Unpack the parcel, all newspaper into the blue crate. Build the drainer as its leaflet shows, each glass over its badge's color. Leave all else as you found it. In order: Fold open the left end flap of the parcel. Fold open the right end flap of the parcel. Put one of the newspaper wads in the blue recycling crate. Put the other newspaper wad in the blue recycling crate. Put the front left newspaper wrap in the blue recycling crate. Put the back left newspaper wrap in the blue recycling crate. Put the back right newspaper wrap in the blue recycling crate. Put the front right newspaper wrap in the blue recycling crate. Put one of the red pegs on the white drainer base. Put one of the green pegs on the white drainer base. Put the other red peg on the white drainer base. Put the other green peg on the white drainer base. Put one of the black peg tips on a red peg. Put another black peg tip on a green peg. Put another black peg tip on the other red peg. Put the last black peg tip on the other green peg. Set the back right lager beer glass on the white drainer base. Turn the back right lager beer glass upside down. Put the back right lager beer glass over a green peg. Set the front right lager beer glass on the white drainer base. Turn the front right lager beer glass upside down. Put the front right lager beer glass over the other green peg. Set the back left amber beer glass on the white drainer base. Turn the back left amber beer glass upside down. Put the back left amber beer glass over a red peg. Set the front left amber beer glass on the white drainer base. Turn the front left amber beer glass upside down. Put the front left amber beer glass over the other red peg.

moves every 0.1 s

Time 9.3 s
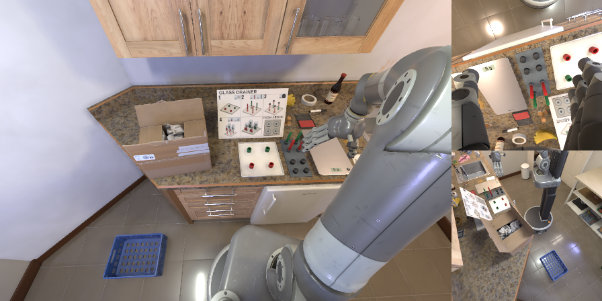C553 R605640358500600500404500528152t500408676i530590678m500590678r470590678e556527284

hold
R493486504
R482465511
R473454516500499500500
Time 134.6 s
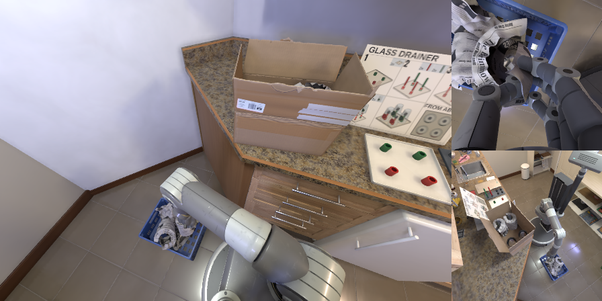C553 R442791323495600503600505496000t500496675i530494674m500515679r470493673e467626307

R495559504499495498500
R497537503500497499500
R499513502501499500500
hold
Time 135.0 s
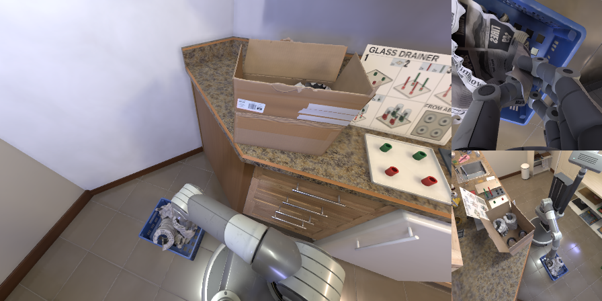C553 R441808324498600502600502501000t500496675i530494674m500515679r470493673e469645304

hold
hold
hold
hold
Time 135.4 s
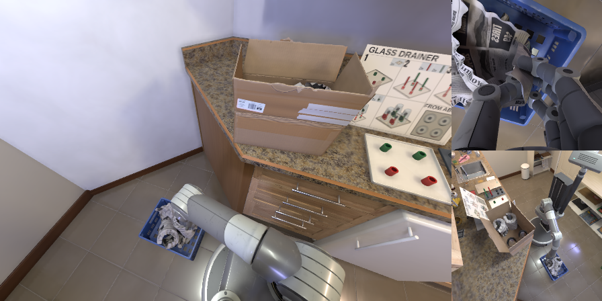C553 R441808324497600502600503501000t500496675i530494674m500515679r470493673e469645304

Rt500506495i500510503m500493497r500510503
Rt500477503i500534507m500519501r500539508
Rt500450504i500561506m500543500r500558507
Rt500443503i500561502r500557503
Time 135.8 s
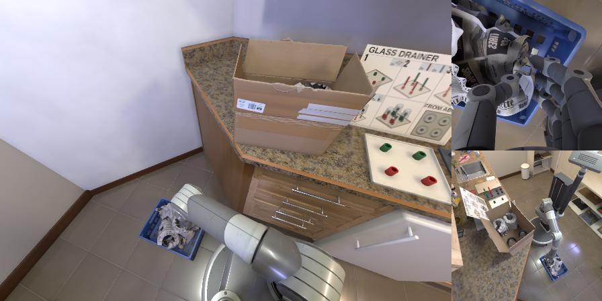C553 R441808324497600502600503501027t500480677i530523680m500531680r470524681e469645304

Ri500542498
Rt500472497m500518498r500521497
Rt500485497i500508498m500510498r500511497
Ri500503499
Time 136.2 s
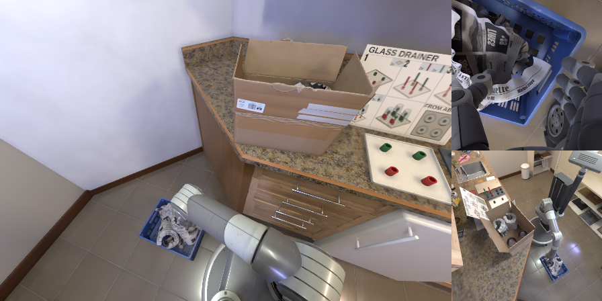C553 R441808324497600502600503501103t500436677i530564679m500563679r470562679e469645304

hold
hold
Rr500501500
hold
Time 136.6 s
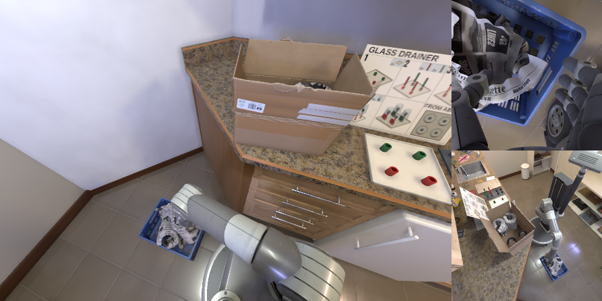C553 R441808324497600502600503501109t500433676i530566678m500565678r470565678e469645304

hold
hold
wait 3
R502474498501493501500t500508500i500493500m500492500r500492500
R504448497503486501500t500512500i500488500m500488500r500487500
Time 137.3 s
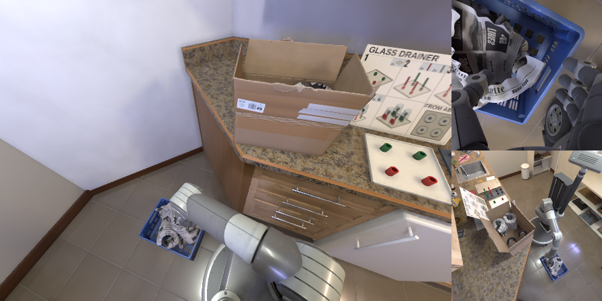C553 R442804324497600502600503505107t500433676i530565678m500564678r470564678e468640305

R504436497503484502500i500488500m500488500r500487500
R506437496503483501500t500508500i500488500m500488500r500487500
R505436497503483501500i500488500m500488500r500488500
R505436497503483501500t500504500i500488500m500488500r500489500
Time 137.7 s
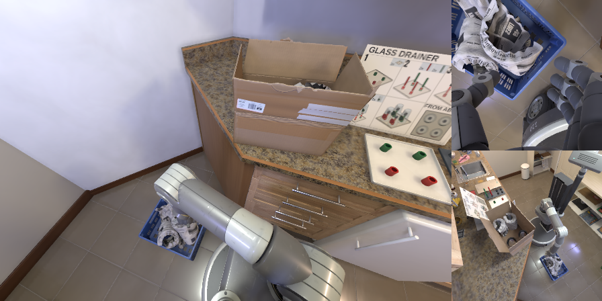C553 R444775323492599507595505530081t500444676i530549678m500549678r470548678e466610305

R505436498503483501500t500506500i500495500m500495500r500495500
R504437498503483501500t500511500i500495500m500496500r500496500
R503436499503483501500t500501500i500499500m500499500r500500501
R504437500503484501500t500504500i500496500m500496500r500496500
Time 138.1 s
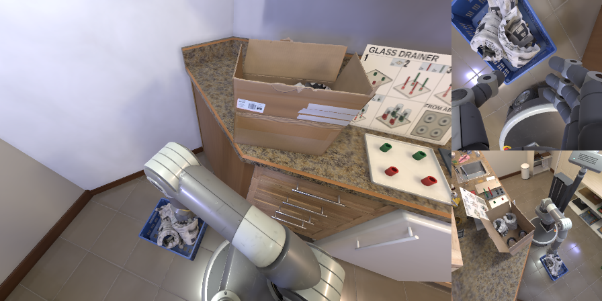C553 R445747322487599510584505554067t500451676i530542678m500542678r470542678e471583302

R503437501502483500500t500502500i500498500m500498500r500498500
R502437502502483498500t500505500m500499500
R502436504502483497500t500505500e539449493
R502436504502483497500t500502500i500499500m500499500r500499500e546452497
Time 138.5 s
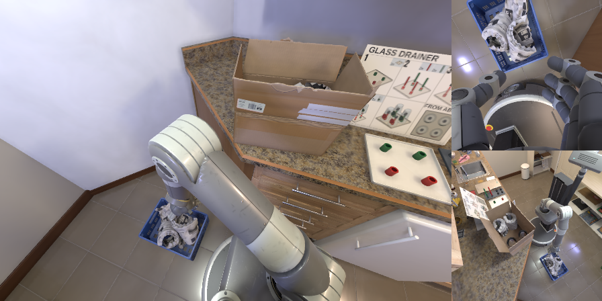C553 R447719323486598510568502574063t500454676i530541678m500540678r470540678e485558298

R502436507502484498500t500507499i500496500m500496500r500496500
R501436506502484498500t500502500i500499500m500499500r500499500
R501436507502483497500i500501500m500501500r500501500
R501436507502483497500
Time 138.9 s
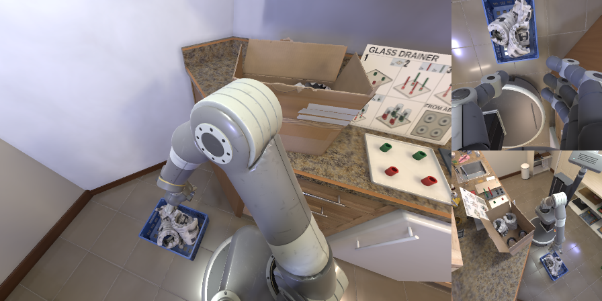C553 R447691325486598511547497588058t500457676i530539678m500539678r470539678e506541294

R500436507501483498500
R500436507501483497500
R501436507502484497500
R501436506502484498500
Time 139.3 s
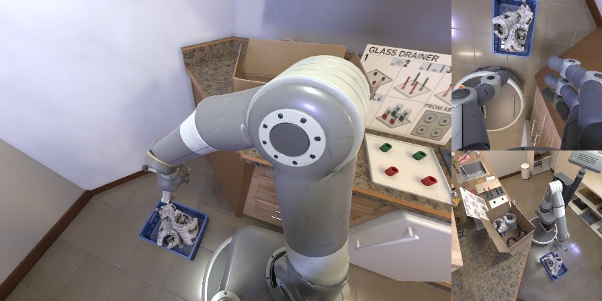C553 R448663328486598511523492597060t500457676i530540678m500540678r470540678e523530286

R500436507502483498500
R500436507501483497500
R500436506501483497500
R500435506502483498500
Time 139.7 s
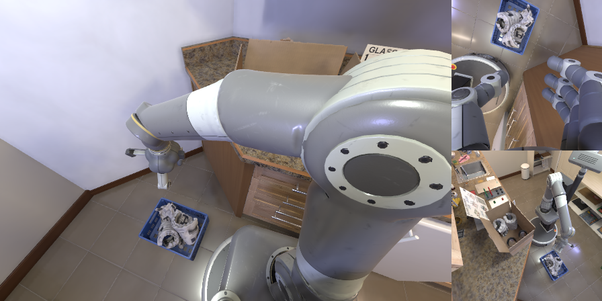C553 R448635331486598511497488599060t500457676i530541678m500540678r470540678e532525274

R501436507502483498500
R501437507502484497500
R503437509502484497500
R505438510502483497500
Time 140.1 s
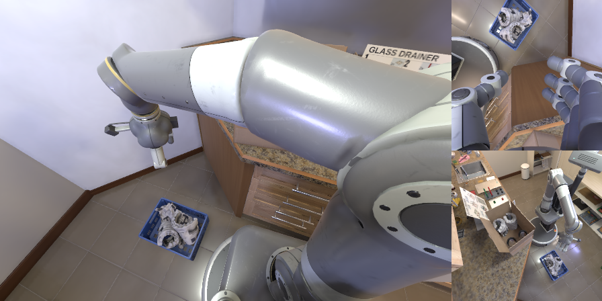C553 R449607334486598512472485595060t500457676i530541678m500540678r470540678e536523267

R510441512502483498500
R513443514502484498500
R517445516504484497500
R520447519507484497500
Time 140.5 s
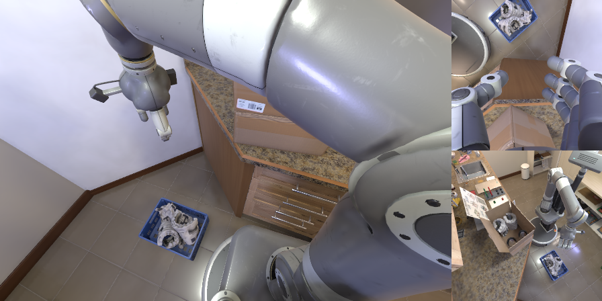C553 R454582340486598513449481584060t500457676i530541678m500540678r470540678e537522265

R524450520509484497500
R529452522510484497500
R533455525510485497500
R536458527510485497500
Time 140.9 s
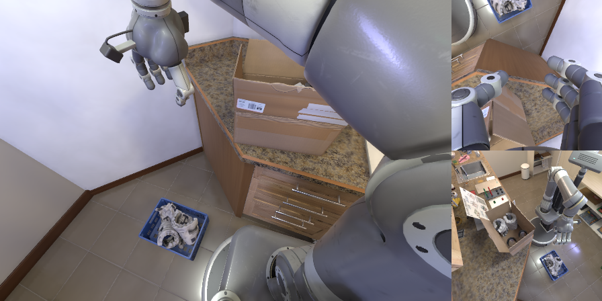C553 R466561350485596524429473565060t500457676i530541678m500540678r470540678e539522262

R540462527511485497500
R542467525511485497500
R545472523511484497500
R547478522510484496500
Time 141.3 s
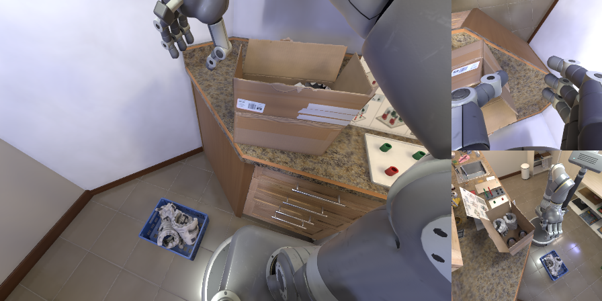C553 R485545362482592536415467541060t500457676i530541678m500540678r470540678e542521258

R550483521506485494500
R551487520501485491500
R553494520498485490500
R556499518497486489500
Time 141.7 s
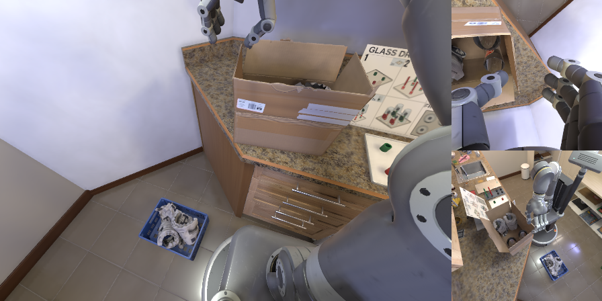C553 R508540370483592535405476518060t500457676i530541678m500540678r470540678e544522262

R558503515497486489500
R559507514498485489500
R560510513498485489500
R561510513497485489500
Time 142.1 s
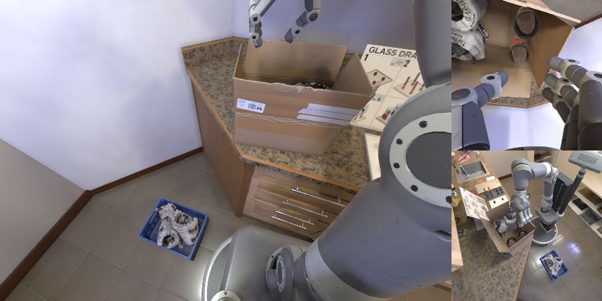C553 R534542377491595529400492495060t500457676i530541678m500540678r470540678e547523270

R561510513497485489500
R560511513498485489500
R557512512498485489500
R552515511497486490500
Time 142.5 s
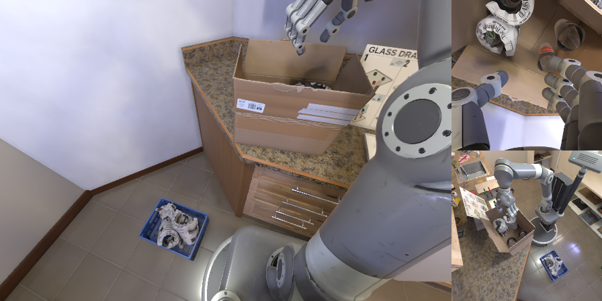C553 R561547382500597525404507472060t500457676i530541678m500540678r470540678e552525278

R540525510493490494500
R527535507489495498500
R513544505486498501500
R504548503484500502500
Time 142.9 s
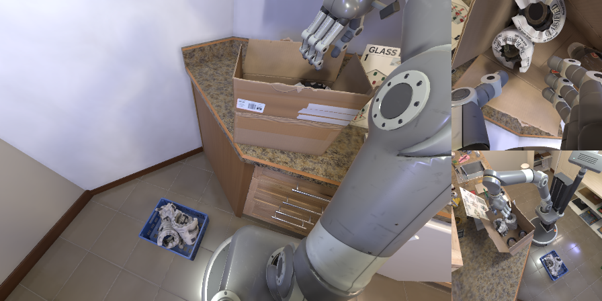C553 R574561385501600510408505461060t500457676i530541678m500540678r470540678e557529288

R500532501489500502500
R499512500
hold
hold
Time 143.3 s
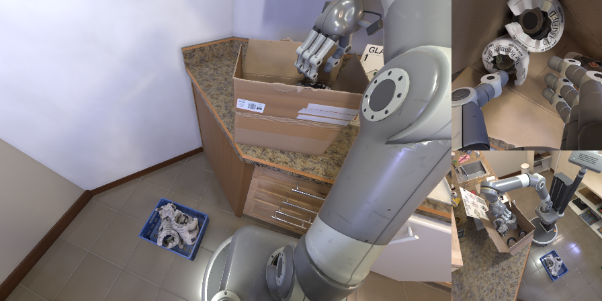C553 R574570385499600500408500460060t500457676i530541678m500540678r470540678e558531293

hold
hold
R499517504500509500500t500502500i500499500m500499500r500499500
R498535508500518500500t500503500i500498500m500498500r500498500
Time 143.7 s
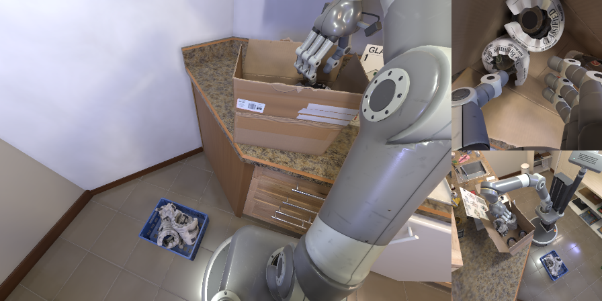C553 R573573386499600500406500466060t500457676i530541678m500540678r470540678e558531293

R498540508500518500500t500502500i500499500m500499500r500499500
R499535505500513500500t500501500i500499500
R500530502501507500500
R500527501
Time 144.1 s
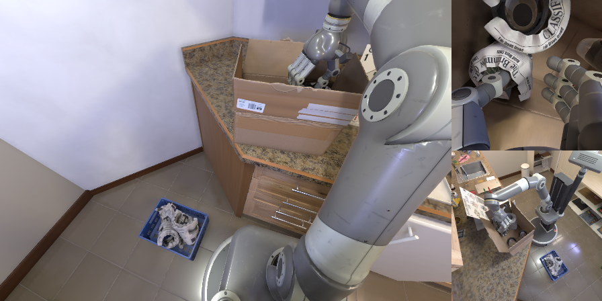C553 R573589388499600500401499486057t500459676i530539678m500539678r470539678e557530292

R500524500
R500522500500500500500t500504500i500496500m500496500r500496500
R500514500t500512500i500488500m500488500r500488500
R501504500t500512500i500488500m500488500r500488500
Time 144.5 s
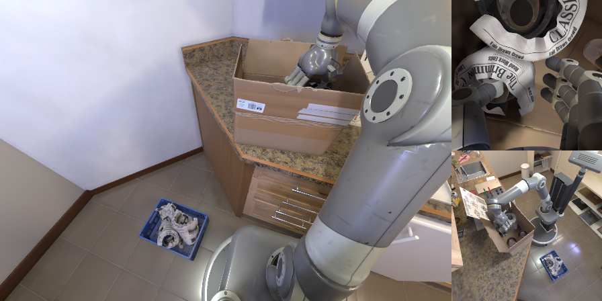C553 R573598388499600500401499486050t500462676i530536678m500535678r470535678e557530291

Rt500513500i500488500m500488500r500488500
Rt500513500i500488500m500488500r500488500
Rt500503499i500498499m500498499r500498499
Rt500504498i500498499m500498499r500498499
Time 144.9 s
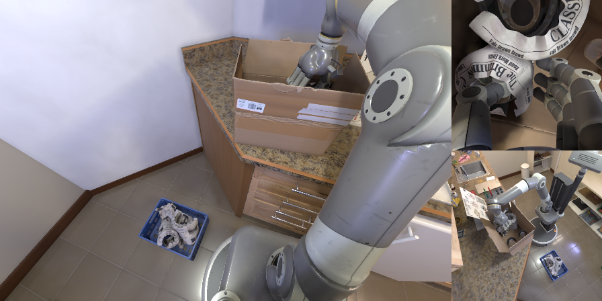C553 R573598389499600500401499486023t500475676i530522678m500522678r470522678e557530291

Rt500504499i500498500m500498500r500498500
R501500500i500497500m500497500r500497500
hold
hold
